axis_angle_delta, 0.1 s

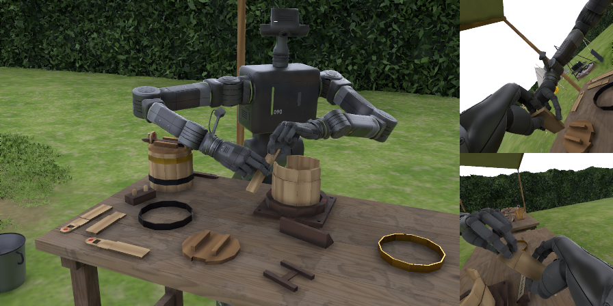R 481 -300 207, 6 76 -65, 96 13 23, 38, tips 15 19 124, 23 73 125, 6 73 125, -10 43 56, -22 42 51. L 466 -249 250, 14 -70 -70, 7 71 -70, 4, tips 15 -37 125, 24 -57 126, 6 -56 126, -10 -40 64, -21 -39 58. Base. Camera 1555 -809 638, -89 34 -31, 36 93 0

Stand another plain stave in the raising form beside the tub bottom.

right position: 0.0 0.0 0.0; rotation: 0.46 -0.85 0.27 0.1; gripper: 2.5; thumb: 0.0 0.1 0.0; index: 0.0 0.0 0.0; middle: 0.0 0.0 0.0; ring: 0.0 -0.1 0.0; little: 0.1 0.0 0.0
left position: 0.0 0.0 0.0; gripper: 0.0; thumb: 0.1 -1.2 -0.4; index: -0.1 0.5 -0.2; middle: 0.0 0.6 -0.2; ring: 0.0 0.0 -0.3; little: 0.1 0.0 -0.3
base: 0.0 0.0 0.0
